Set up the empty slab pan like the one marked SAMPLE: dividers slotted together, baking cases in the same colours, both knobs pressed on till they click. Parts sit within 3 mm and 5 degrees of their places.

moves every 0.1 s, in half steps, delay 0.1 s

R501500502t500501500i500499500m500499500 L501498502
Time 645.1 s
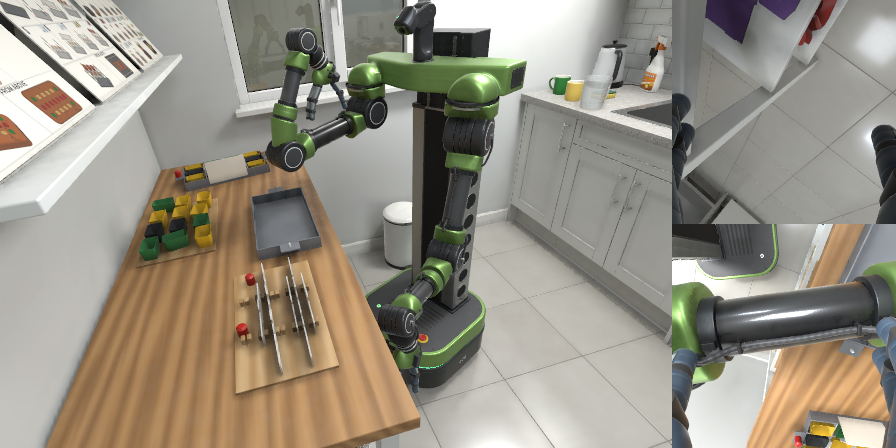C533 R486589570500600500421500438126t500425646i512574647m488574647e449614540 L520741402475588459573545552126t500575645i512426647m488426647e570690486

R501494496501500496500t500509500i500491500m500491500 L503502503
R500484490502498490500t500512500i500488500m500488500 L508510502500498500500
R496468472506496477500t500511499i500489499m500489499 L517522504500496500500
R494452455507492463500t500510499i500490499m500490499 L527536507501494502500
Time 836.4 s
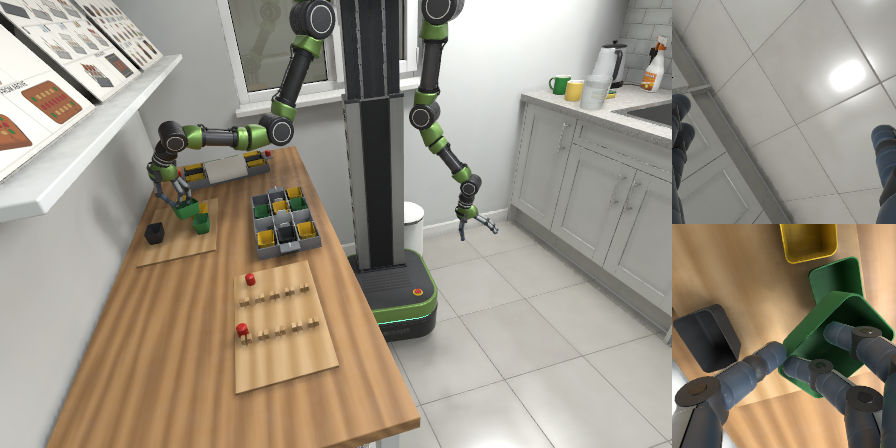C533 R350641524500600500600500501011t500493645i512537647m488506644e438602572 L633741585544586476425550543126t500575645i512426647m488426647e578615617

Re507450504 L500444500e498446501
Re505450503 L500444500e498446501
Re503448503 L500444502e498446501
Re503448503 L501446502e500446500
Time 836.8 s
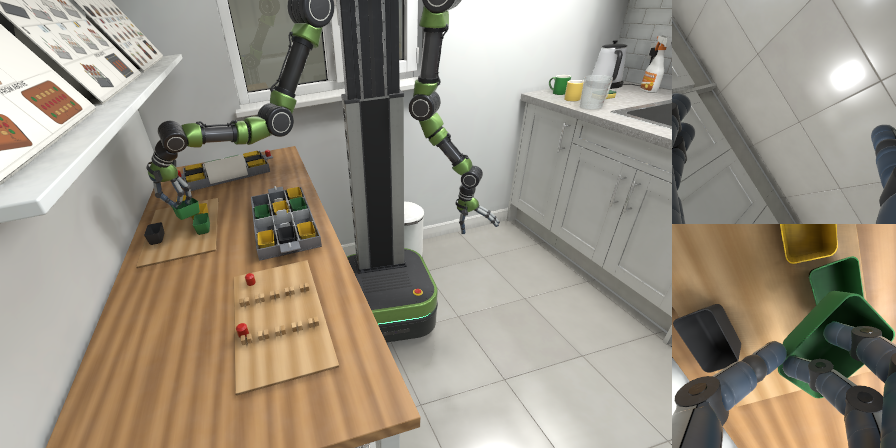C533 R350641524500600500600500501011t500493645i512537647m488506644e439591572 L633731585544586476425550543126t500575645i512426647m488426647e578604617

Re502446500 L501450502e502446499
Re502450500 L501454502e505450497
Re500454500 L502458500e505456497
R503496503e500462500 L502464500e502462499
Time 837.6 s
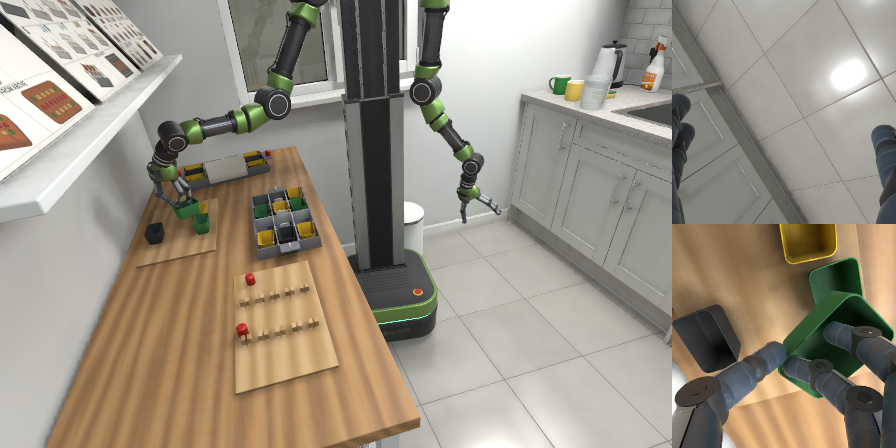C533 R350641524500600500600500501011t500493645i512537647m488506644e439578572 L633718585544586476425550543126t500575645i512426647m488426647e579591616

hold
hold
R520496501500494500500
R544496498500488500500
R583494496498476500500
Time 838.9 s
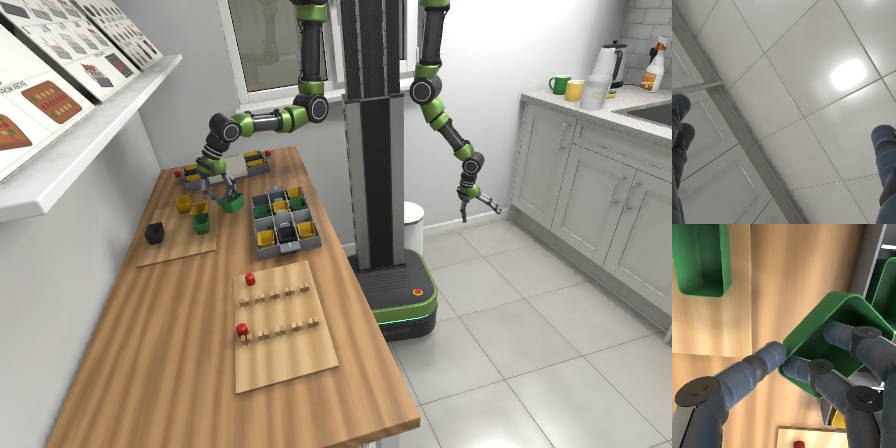C533 R394640520500600497590502544011t500493645i512537647m488506644e471591591 L633718585544587476425550543126t500575645i512426647m488426647e578591616

R672494488496452499500
R670496488496452499500
R663502488496454499500
R655512490496454499500
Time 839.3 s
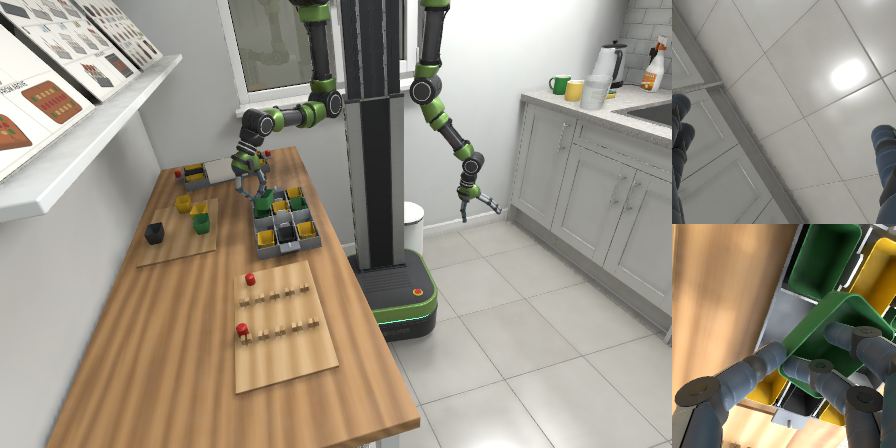C533 R423639518500600496574503567011t500493645i512537647m488506644e483591604 L633718585544587476425550543126t500575645i512426647m488426647e578591616

R638522490496460499500
R605532493498468500500
R569536494498480500500
R536530496
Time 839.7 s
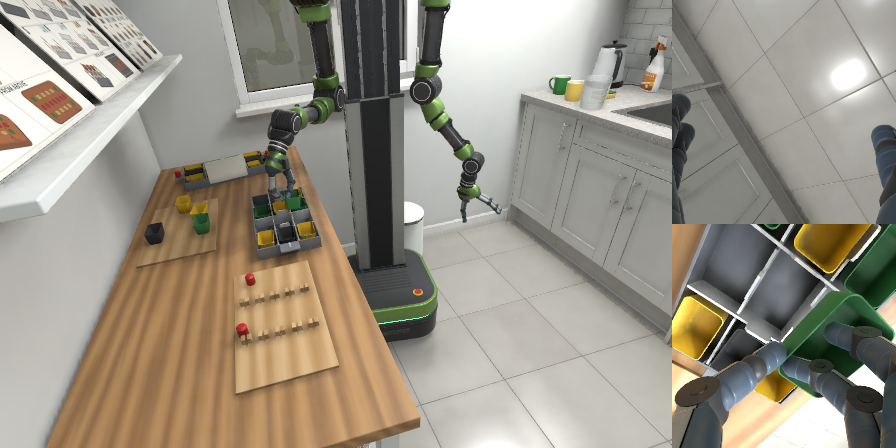C533 R446641516500600494557505582011t500493645i512537647m488506644e486590615 L633718585544587476425550543126t500575645i512426647m488426647e578591616

hold
hold
hold
hold
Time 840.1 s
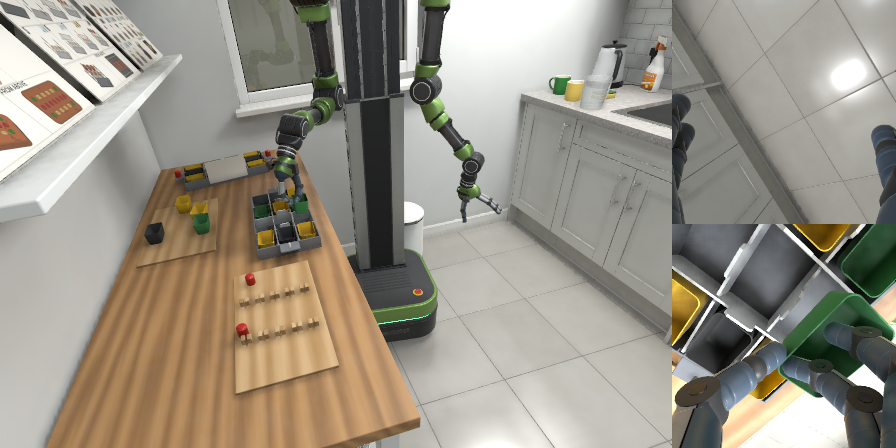C533 R450645516501600494553505585011t500493645i512537647m488506644e485590617 L633718585544587476425550543126t500575645i512426647m488426647e578591616

hold
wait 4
R499518498
R499540496502500499500
R499562498
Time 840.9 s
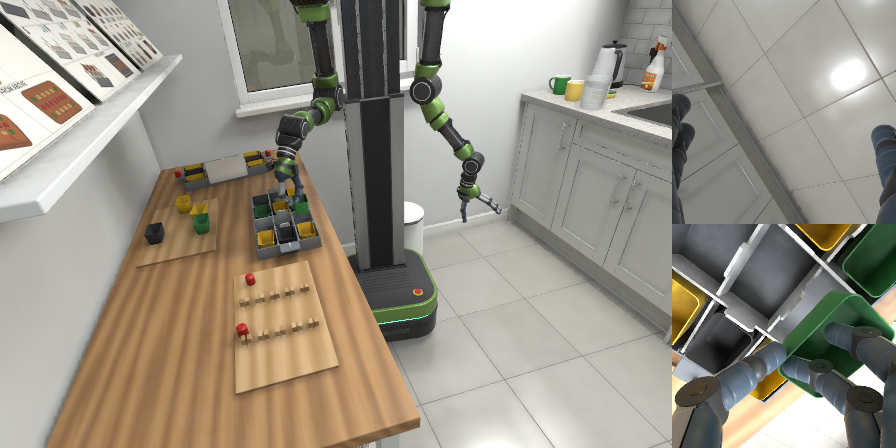C533 R450647515501600494553505585011t500493645i512537647m488506644e485590616 L633718585544587476425550543126t500575645i512426647m488426647e578591616

R500570500
R500564502500502500500
R500550502
R501528502
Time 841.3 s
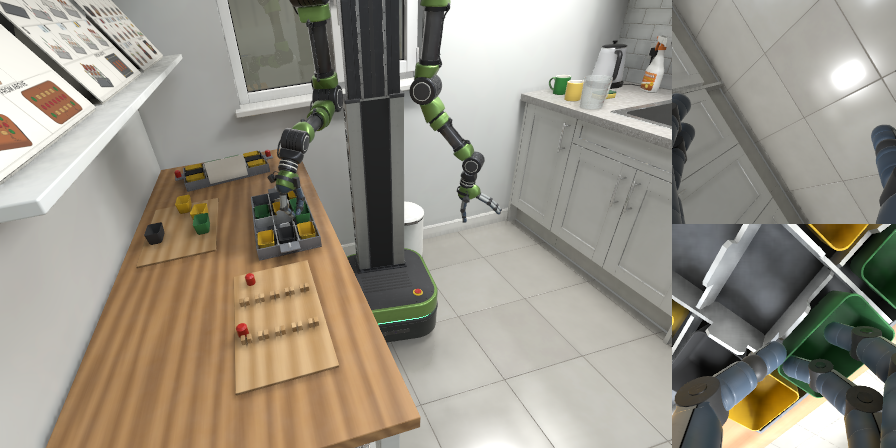C533 R450657515502600495553503584011t500493645i512537647m488506644e485590615 L633718585544587476425550543126t500575645i512426647m488426647e578591616

hold
Rt500499500
hold
R500500502
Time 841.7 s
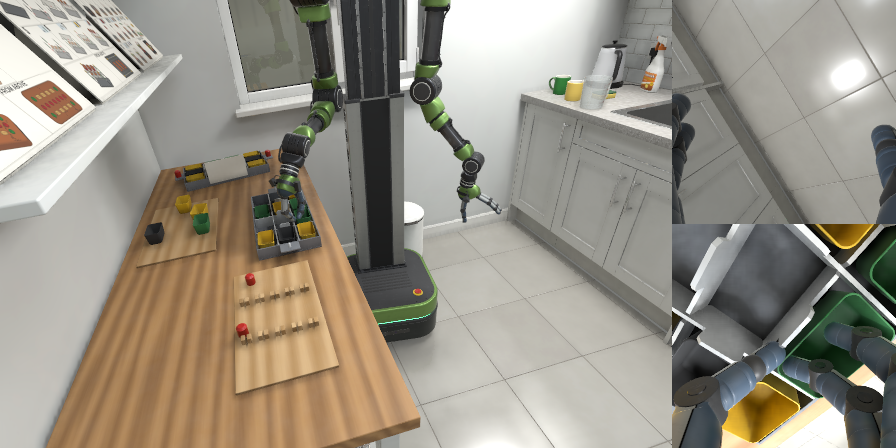C533 R450660515501600495554504584012t500492645i512537647m488505644e485590614 L633718585544587476425550543126t500575645i512426647m488426647e578591616

Rt500501499
Rt500498500m500502500
hold
Rt500498500
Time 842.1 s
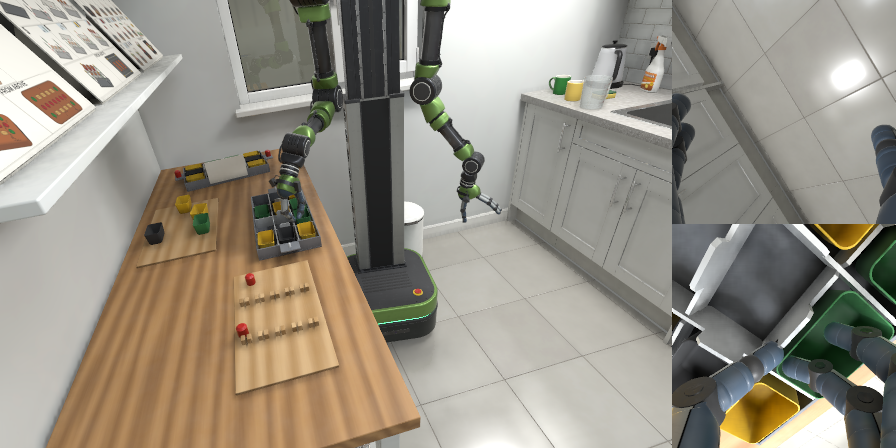C533 R450660515501600495554504584014t500490645i512537647m488506644e485590614 L633718585544587476425550543126t500575645i512426647m488426647e578591616

Rm500502500
Rt500498500m500503501
Rt500497500m500504501
hold
Rm500502501
hold
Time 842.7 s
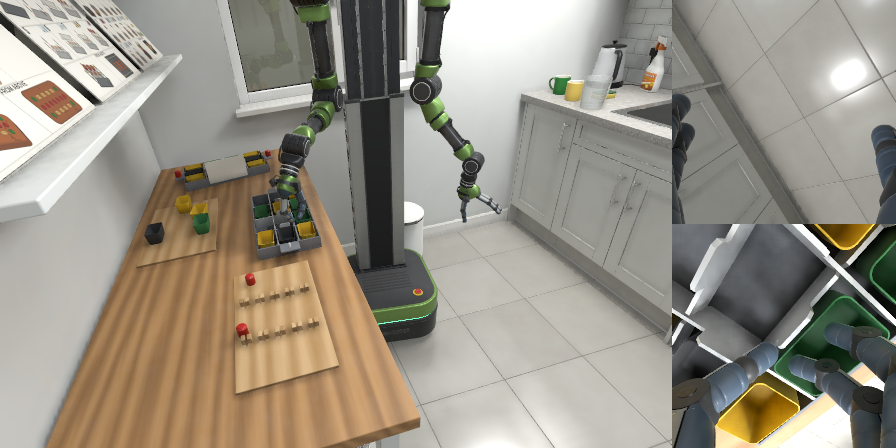C533 R450660515501600495554504584020t500486645i512537647m488511645e485590614 L633718585544587476425550543126t500575645i512426647m488426647e578591616

Rm500501501
Rm500501501
hold
Rm500501501
hold
R500496502
R500484502
R495466503
R477446511500510500500
R450432519500524500500
